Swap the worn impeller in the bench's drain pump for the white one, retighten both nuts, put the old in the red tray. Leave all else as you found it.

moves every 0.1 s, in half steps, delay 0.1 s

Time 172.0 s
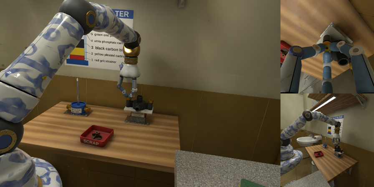C519 R497571459500600501599500483011t500487643i513507644m488506644e460493387

R496506500498604501500
R497506502498604501500e489502509
R497506502500604500500
R497506502500604500500
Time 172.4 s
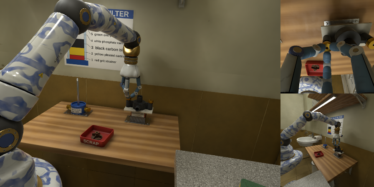C519 R497571458500600500566500425011t500487643i513507644m488506644e458493389

R497506502499606498500
R498506501499596498500
R498506501500578500500
R498506501500554500500
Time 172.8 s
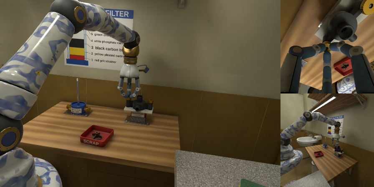C519 R496571459500600500489500401011t500487643i513507644m489506644e453493391

R498506501500526500500
hold
hold
R501504502
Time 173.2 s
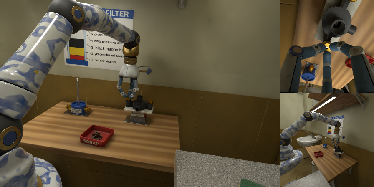C519 R496571459500600501472501404011t500487643i513507644m489506644e453493391

R501500502500496500500t500519488i472485478m527485478
R500498500500480500500t500504498i490495494m509495494
R500496500500458500500t500493503i504503502m495503502
R500496500500428500500t500491503i506504502m492505502
R498496501501402502500t500489504i508505503m491506503
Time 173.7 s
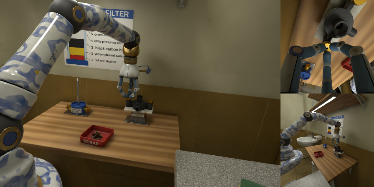C519 R496571458500600500494500400013t500485644i513507645m487507644e454493390

R500500500499390503500t500493502i505503501m495504502e525500487
R500500500498390501500t500499501m499501501
R500500500500390500500t500501500
R500500500501388502500
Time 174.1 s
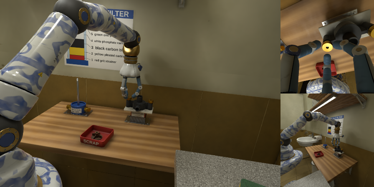C519 R496570459500600500560500420029t500477647i519511647m481511647e458493389

R502500499501388502500
R500500500499388503500
R500500500498388501500
R500500500500390500500i499500500
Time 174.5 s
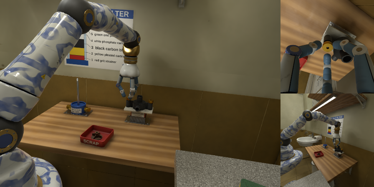C519 R496570459500600500600500502028t500478647i519511646m481511647e462493387

R500500500501388502500e523502488
R500500500499388503500
R502500499498390501500
R500500500500390500500
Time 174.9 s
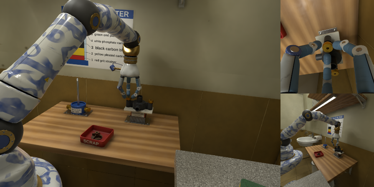C519 R496570459500600500565500576027t500478647i518511646m482511647e466494384

R500500500501388502500
R500500500499388503500
R500500500498390501500e525510492
R500500500500390500500
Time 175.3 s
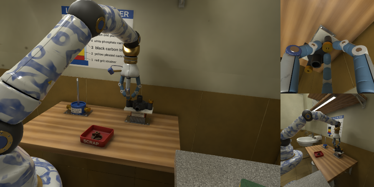C519 R496570459500600500488500599027t500478647i518511646m482510647e471495383

R500500500501388502500
R498500501499388503500
R500500500498388501500
R500500500500388500500
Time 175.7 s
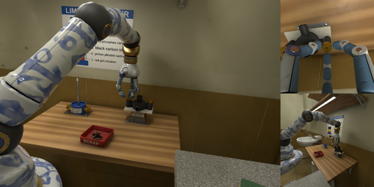C519 R496570459500600500425500566027t500478647i518511646m482510647e474497381

R499500498501390502500
R500500500501390502500e525514492
R500500500500388500500
R500500500500388500500
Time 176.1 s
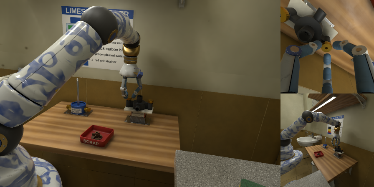C519 R496570459500600500402500478027t500478647i518511646m482510647e480500380

R500500500498388501500
R500500500500392500500
R500504500501408502500
R500508500501428502500
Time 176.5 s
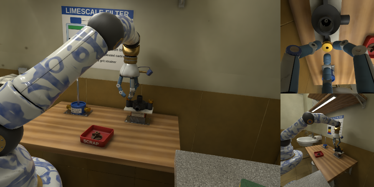C519 R496571459500600500449500414027t500478647i518511646m482510647e483502379

R500508500500460500500e513512499
hold
R500500500500498500500
hold
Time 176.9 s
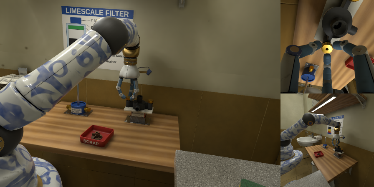C519 R496572458500600500472500404027t500478647i518511646m482510647e485504378

hold
R500498500500502500500t500504499i498499500m503498500
R500498500500504500500t500506499i496497500m505497500
Rt500506500
R500500500500502500500t500501500i500499500m502499500
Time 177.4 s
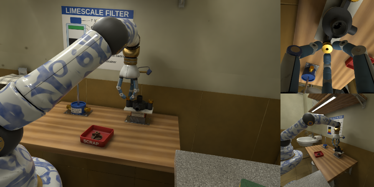C519 R496572459500600500471500404022t500481647i517510647m484509647e485504379

R499500498500504500500t500513493i484491490m517490489
R499500498500506500500t500525484i470483477m531482476
R500500500500518500500t500531479i464480469m536479468
R500498500500538500500t500532478i463479468m537478466
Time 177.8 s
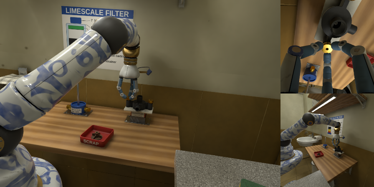C519 R496572459500600500469500405018t500482646i515509645m486508646e485504378

R499498498500566500500t500532477i463479467m537478464
R499502498500590500500t500530480i466480471m537478466
R500506500499602498500t500527481i465480468m536480466
R500506500499604498500
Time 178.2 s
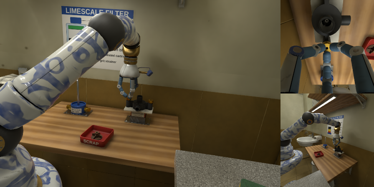C519 R496571459500600501423500436011t500487644i512507644m488506645e481501379

R500506500499606498500
R502506499499606498500e486492504
R502506499499606498500
R501506497500604500500
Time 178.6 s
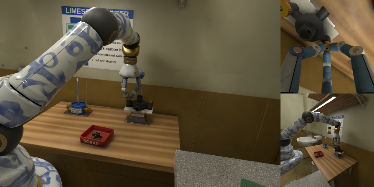C519 R496571459500600501400500499011t500487644i512507644m488506645e478499380

R501506497500604500500
R501506497497606499500
R500506496497606499500
R500506496499606498500
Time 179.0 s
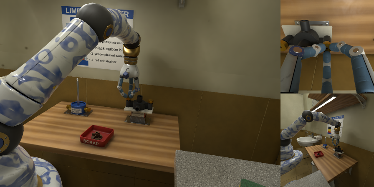C519 R496571459500600501435499576011t500487644i512507644m488506645e473496382

R500506496499606498500
R498506497497604499500
R498506497498604501500e488498507
R498506497498606501500
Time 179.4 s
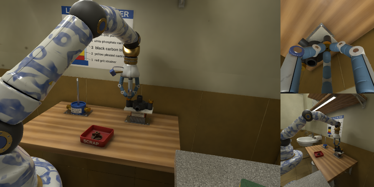C519 R497571459500600501498499600011t500487644i512507644m488506645e469495383

R495506496497606499500
R496506498497606499500
R496506498498604501500
R496506498498604501500
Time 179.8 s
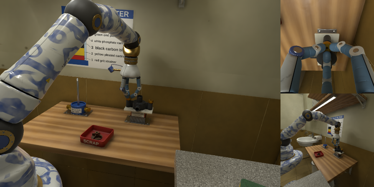C519 R497571459500600501576499565011t500487644i512507644m488506645e465494385

R495506499497604499500
R495506499498604501500
R495506499500606500500e488500507
R496506500500606500500
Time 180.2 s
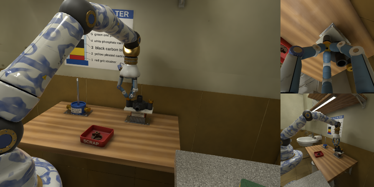C519 R497571459500600501600500493011t500487644i512507644m488506645e461493387

R496506500498604501500
R496506500498604501500
R497506502500606500500
R497506502500606500500
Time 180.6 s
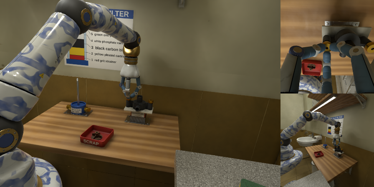C519 R497571458500600500573500432011t500487644i512507644m488506645e458493388

R497506502500604500500
R497506502500602500500
R498506501500588500500
R499506503500568500500e494502506
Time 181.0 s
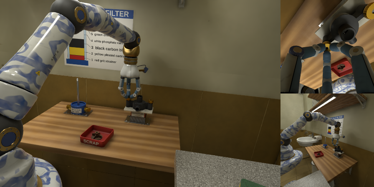C519 R496571458500600500496500400011t500487644i512507644m488506645e453493391

R499506503500538500500
hold
R498506501500502500500
hold
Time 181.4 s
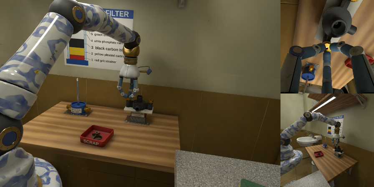C519 R496571459500600500472500404011t500487644i512507644m488506645e453493391

Ri466480468m535481466
R501502502t500520487i473484478m528485477
R501500502500496500500t500505498i490494495m510495494
R501498502500480500500t500493502i504503501m495504501
R501496502500458500500t500491503i507504502m492505502
R500496500500428500500t500489504i508504503m491506503
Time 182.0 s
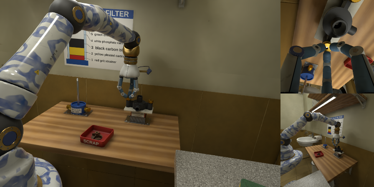C519 R496571459500600500482500402013t500486644i513508644m488507645e454493391

R498498501500402500500t500493502i505503502m495504502
R500500500501392502500t500499501i502501501m499501501
R500500500499390503500t500501500
R502500499500388500500i500499500m500499500
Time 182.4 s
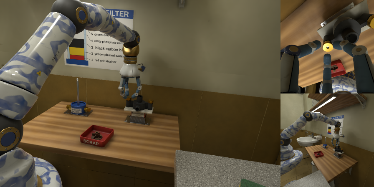C519 R496571459500600500551500414028t500477647i519511647m481511647e457493389

R500500500500388500500t500501499e522500487
R500500500499388503500
R500500500499388503500
R500500500501390502500
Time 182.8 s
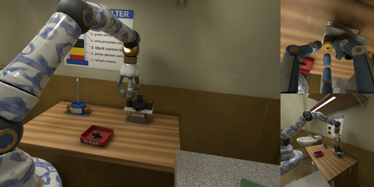C519 R496571459500600500598500481027t500479646i519510647m481510647e461493387

R499500498501388502500
R502500499500388500500
R500500500498390501500
R500500500498388501500
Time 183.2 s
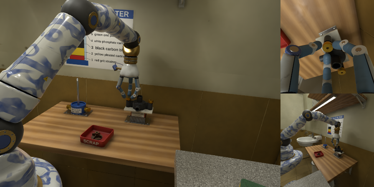C519 R496571459500600501586499552027t500479646i519510647m481510647e464493385

R500500500499388503500
R500500500501388502500e526506489
R500500500501388502500
R500500500500390500500
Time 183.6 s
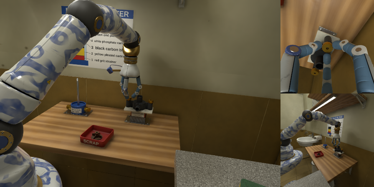C519 R496571459500600500508500600027t500479646i519510647m481510647e470495383

R500500500500390500500
R500500500498388501500
R500500500498388501500
R500500500501388502500
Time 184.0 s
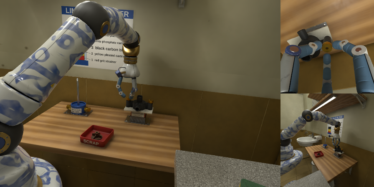C519 R496571459500600500432500573027t500479646i519510647m481510647e473496382

R500500500501390502500e527512491
R500500500498390501500
R500500500500388500500
R500500500501388502500
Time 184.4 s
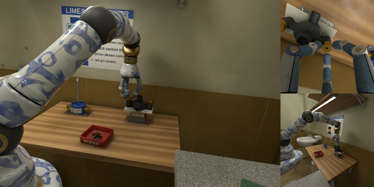C519 R496571459500600500400500509027t500479646i519510647m481510647e477499381

R500500500500390500500
R500500500500390500500
R499500498498392501500
R502504499498406501500e520518495
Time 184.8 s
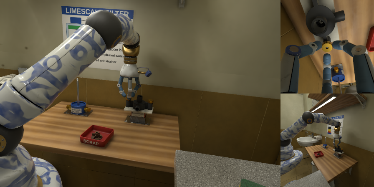C519 R496571459500600500426500432027t500479646i519510647m481510647e481501379

R500510500501428502500
R498508501501460502500
R500502500500486500500
R500500500
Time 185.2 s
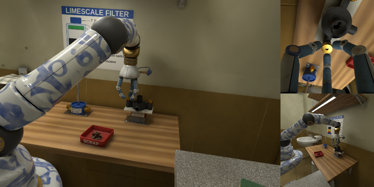C519 R496572459500600500472500404027t500479646i519510647m481510647e484504379

hold
Rt500502500i497499500m504499500
R500500500500502500500t500504500i495498500m505498500
R500498500500504500500t500504500m506497499
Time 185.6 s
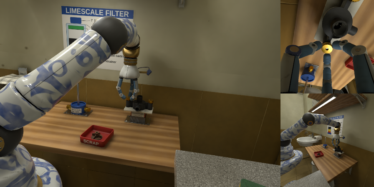C519 R496572459500600500472500404023t500480646i517510647m484510647e484504379

Rt500499500i499499499m502499499
R498500501500502500500t500513494i483490490m517490490
R500500500500502500500t500525485i469482476m531482476
R500498500500506500500t500533477i460477463m539477463
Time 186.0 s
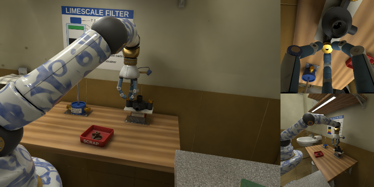C519 R496572459500600500470500404019t500482646i516509646m486508646e484504379

R500498500500520500500
R500498500500538500500t500527483i466481471m533480471
R499496498502566499500t500522488i470483478m528482478
R499496498501590497500
